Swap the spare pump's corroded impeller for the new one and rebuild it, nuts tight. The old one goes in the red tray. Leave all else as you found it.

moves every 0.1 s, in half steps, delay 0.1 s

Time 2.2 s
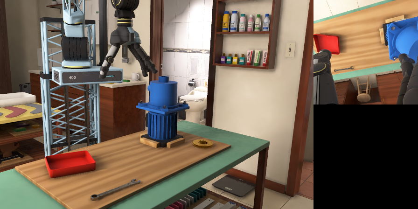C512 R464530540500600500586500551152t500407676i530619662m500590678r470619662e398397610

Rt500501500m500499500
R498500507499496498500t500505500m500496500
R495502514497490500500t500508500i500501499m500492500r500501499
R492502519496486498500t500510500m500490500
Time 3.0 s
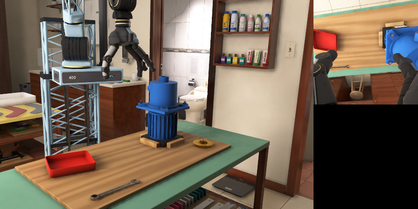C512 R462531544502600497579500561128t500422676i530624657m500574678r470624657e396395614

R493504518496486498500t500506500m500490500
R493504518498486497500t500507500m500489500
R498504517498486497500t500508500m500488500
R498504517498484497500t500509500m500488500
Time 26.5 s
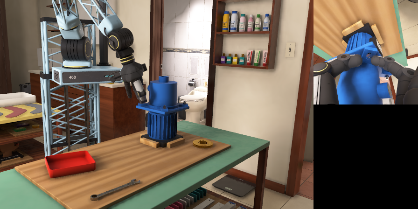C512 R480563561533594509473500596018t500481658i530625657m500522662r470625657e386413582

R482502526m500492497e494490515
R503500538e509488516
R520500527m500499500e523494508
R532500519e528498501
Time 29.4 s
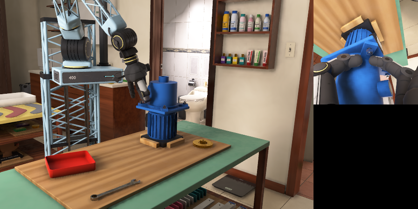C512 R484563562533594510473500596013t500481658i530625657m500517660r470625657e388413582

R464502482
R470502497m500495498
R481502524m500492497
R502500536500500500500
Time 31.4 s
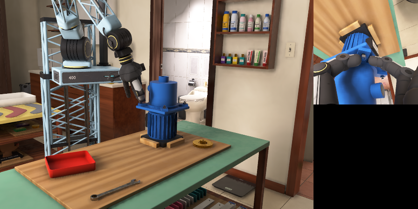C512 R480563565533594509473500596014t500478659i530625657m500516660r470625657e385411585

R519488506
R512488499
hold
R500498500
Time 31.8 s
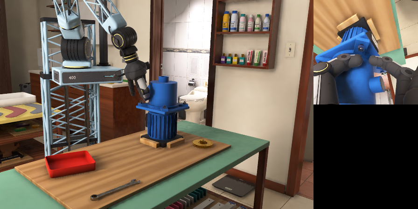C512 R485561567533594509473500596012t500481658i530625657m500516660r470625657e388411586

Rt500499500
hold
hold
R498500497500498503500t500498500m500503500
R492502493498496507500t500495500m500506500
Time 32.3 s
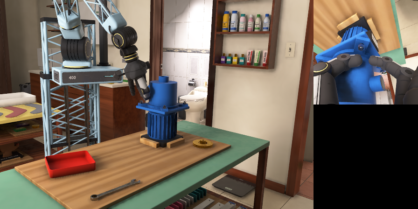C512 R485561567533594509473500596012t500480658i530625657m500516660r470625657e388411586

R489502488496492511500m500505500
R486502488495490514500
R486504488496490515500
R487508490496494515500
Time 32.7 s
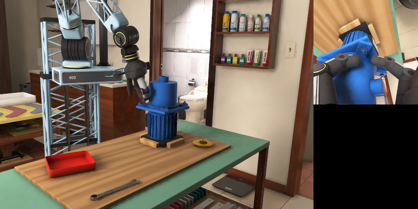C512 R482562565526596509468500595022t500476658i530625657m500521660r470625657e391410587

R490510493495496514500
R492508496494498509500
R496504498496500505500
hold
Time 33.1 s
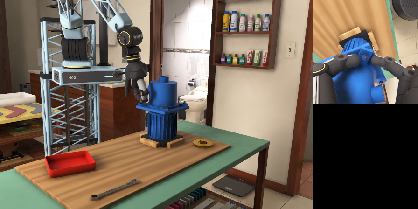C512 R480564563517598507464500593022t500476658i530625657m500522660r470625657e396409588

hold
Rt500503500m500498500
Rt500507500m500495500
Rt500506500
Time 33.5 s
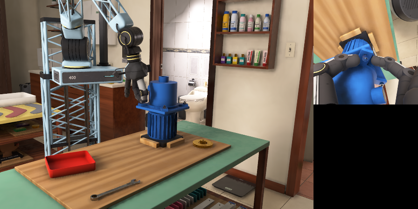C512 R480564563516598506465500594021t500477658i530625657m500521660r470625657e397409588

Rm500495500
Rt500503500m500495500
Rt500503500m500495500
Rt500503500m500495500
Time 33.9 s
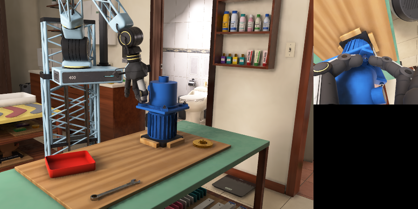C512 R480564563516598506465500594010t500482658i530625657m500515660r470625657e397409589

Rt500499500m500499500
Rt500501498i500499501m500495497r500499501
Ri500496503r500496503
R500500500500498500500t500504498i500495504m500494497r500495504
R500500500500490500500t500503499i500495504r500495504
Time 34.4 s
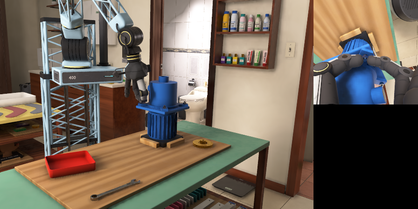C512 R480564563516598506465500594006t500483657i530624658m500513660r470624658e397409589

R499500498500482500500i500493505r500493505e496506491
R499500498500480500500t500503499i500492506r500492506
R500498500500480500500t500504498i500492506m500494497r500492506
R500498500500484500500i500493505m500493497r500493505
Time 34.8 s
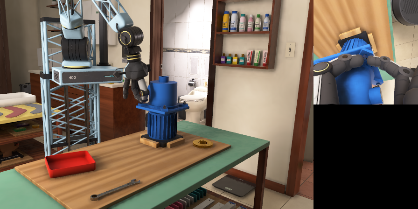C512 R479563563516598508455500590006t500483657i530616664m500512660r470616664e396410587

R500498500500488500500t500505498i500493505m500492496r500493505
R500496500i500494504m500491496r500494504
R500496500t500506497i500494503m500490495r500494503
R500494500t500507496i500495502m500489494r500495502
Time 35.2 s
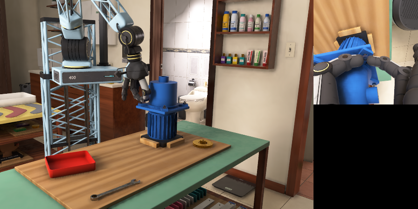C512 R479563563515598509447500585005t500483658i530608670m500512660r470608670e395411586

R501492502t500508496i500495503m500488494r500495503
R500488500i500495503m500488493r500495503
R500484500i500494503m500487493r500494503
R500482500
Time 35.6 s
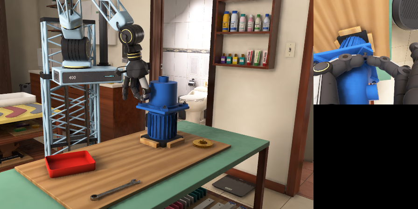C512 R480561563515598509448500585005t500483658i530602673m500512660r470602673e394410587

R500482500i500496502r500496502
R500486500
R500490500
hold
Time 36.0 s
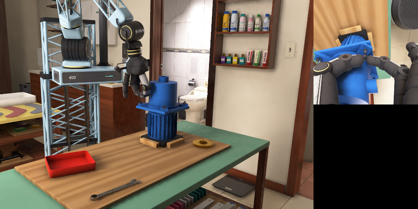C512 R480558563515598509448500585005t500483658i530597675m500512660r470597675e393409589

Ri500498501r500498501
hold
hold
R464512495503514500500t500507496m500489494
R431526491505528504500t500506497m500491495
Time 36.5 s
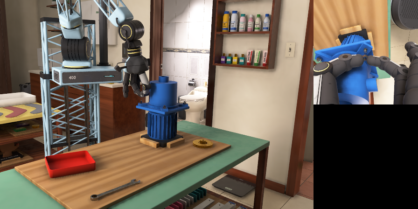C512 R479557563515598509448500586005t500483658i530595677m500512660r470595676e393408589

R425550493505538504500t500505497m500492496
R447572499505542504500m500493496
R471596504507544502500
R480606507508546504500t500504498m500494497
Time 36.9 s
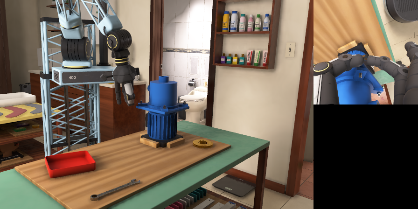C512 R466569562515598509474495596005t500483658i530595677m500512660r470595677e391409588

R486608508507546502500
R489604508505544504500i500501499r500501499
R488594507504538502500
R489582506504532502500i500502499r500502499
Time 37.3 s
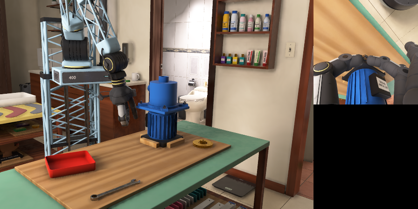C512 R463592564517598510506489599005t500483658i530595676m500512661r470595676e402419577

R492564503503522500500i500503499r500503499
R497548502500514500500
R498532501i500502499m500495497r500502499
R498520501500502500500
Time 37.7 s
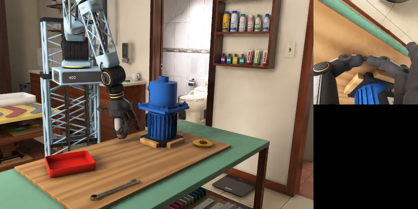C512 R462605565518598509521487597005t500483658i530598675m500512661r470598675e410428570

R500510500i500501499r500501499
Ri500501499r500501499
hold
hold
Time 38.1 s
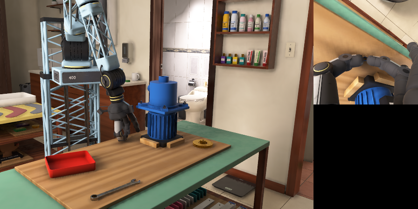C512 R462607565518598509521487597005t500483658i530598674m500512661r470598674e412430569

Rt500503498m500496498
R500498500t500501499m500499499
R500496500t500499500m500501500
R500494500
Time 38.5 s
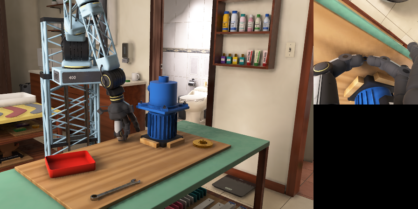C512 R462607565518598509521487597005t500483658i530599674m500512661r470599674e412430569

R498484501500502500500t500498500m500501500
R500468503500504500500t500497500i500509495m500504500r500509495
R504438512499516498500i500515492m500504500r500515492
R510414523496528498500i500516490r500516490
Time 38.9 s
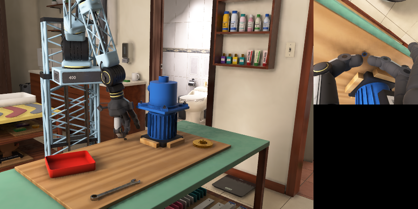C512 R462602565518598508523487596009t500482658i530603672m500514660r470603672e410427571

R512402533495538496500i500514490r500514490
R515402536495542496500i500512491r500512491
R513404535495544496500i500509493r500509493e487422610
R513406535495542496500i500506495r500506495e482428610
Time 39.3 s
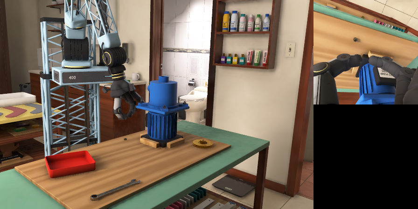C512 R465582571522598499549490587013t500480658i530621660m500517661r470621660e408410590

R519410536496542498500e488436614
R526416535494542499500i500504497r500504497e497446617
R532426536494542499500e503458608
R534444532494538499500i500504497r500504496e510472587
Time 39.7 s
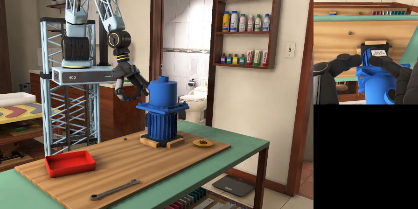C512 R469563579521597488573493568013t500480658i530623659m500517661r470623659e406396615

R535458527496534501500i500501499r500501499e515482566
R541466525496532501500e515490551
R545472527496532501500e517494537
R546480525496532501500i500502498e524500522
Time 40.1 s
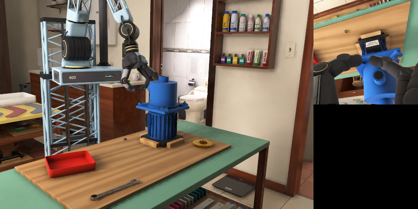C512 R477554584517596479588495548013t500480658i530623658m500517661r470625657e409392630

R551486525496530501500e526502511
R558490524496532501500e536508501
R564498525496534501500e549514496
R568504521496538501500
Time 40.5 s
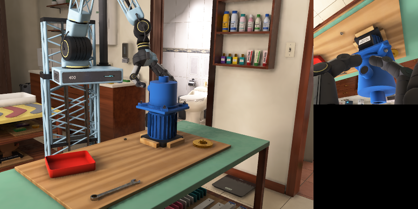C512 R488551589511596473596497526013t500480658i530623659m500517661r470625657e414392633

R566520505494544502500
R560532487494548505500
R542534476495540504500
R522526476497528502500
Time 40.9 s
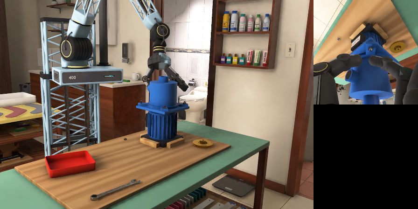C512 R501556589499595468600500495013t500480658i530623658m500517661r470625657e430398630

R505512486497514500500
hold
hold
hold
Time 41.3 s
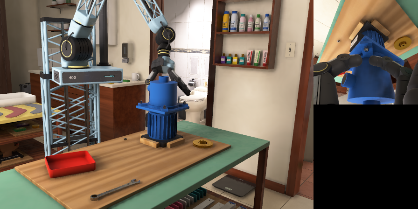C512 R503559587495594467599500486013t500480658i530623658m500517661r470625657e437402628

R499500498
hold
hold
R499500498
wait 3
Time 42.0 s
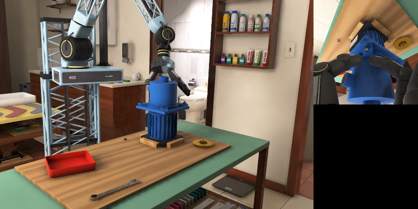C512 R502559586495594467599500486013t500480658i530623658m500517661r470625657e437402628

R500512493
R499524488498500501500
R499524488
R498514494
R490510497
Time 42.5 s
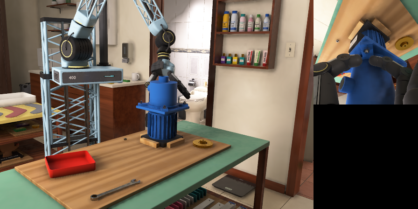C512 R502562584495594466599501486013t500480658i530623658m500517661r470625657e440404626

R484512499
R490510513
R496504528
R499500536
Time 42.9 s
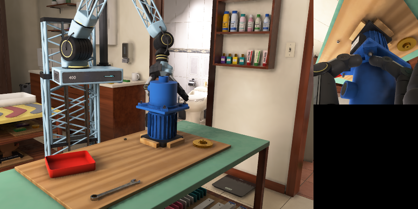C512 R500565585495594466599500486013t500480658i530623658m500517661r470625657e441404627

R500502540500500500500
R515502526m500494497
R531502505m500493497
R528502481
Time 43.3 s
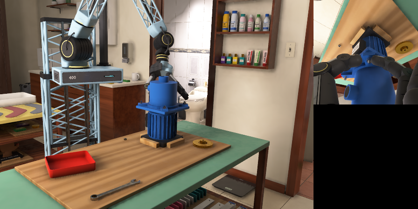C512 R502564591495594466599500486016t500480658i530623658m500520661r470625657e442404629

R512500469t500501500m500499500
R503498460m500501500
R503500460t500504499
R486502478
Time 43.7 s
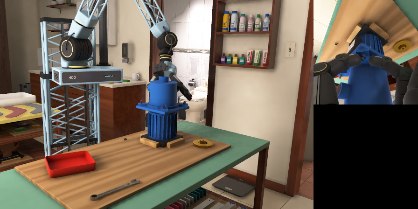C512 R505564586495594466599500486015t500478659i530623658m500516660r470625657e443405627

R466500498t500504498
R469498518t500502499
R487498530t500500499
R499502536t500499500
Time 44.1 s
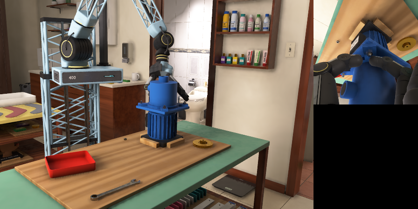C512 R500564585495594466599500486012t500481658i530623658m500517660r470625657e441404627

R501504542
R516504531m500493498
R532502506m500492498
R528500481
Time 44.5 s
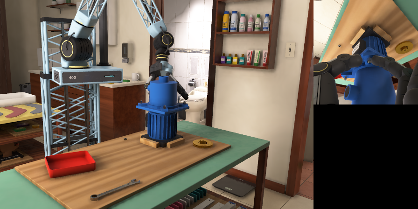C512 R502564591495594466599500486015t500481657i530623658m500520661r470625657e442404630

R512500469m500499500
R505498459t500502500m500501500
R503500460
R486502478t500505499
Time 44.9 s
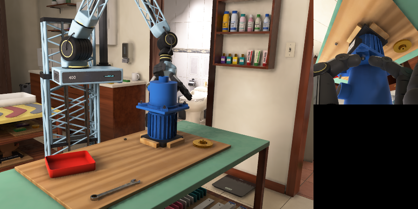C512 R505564586495594466599500486015t500477659i530623658m500516660r470625657e443405627

R466500498
R469498518
R487498530t500500499
R497502537t500499500
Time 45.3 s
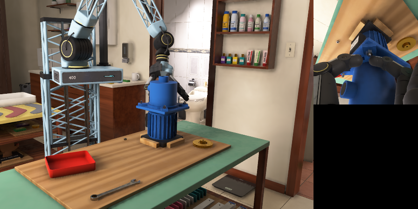C512 R500564585495594466599500486012t500482658i530623658m500517660r470625657e441404627

R501504542
R516502528m500494498e510506500
R532502503m500492497
R527502480m500496499
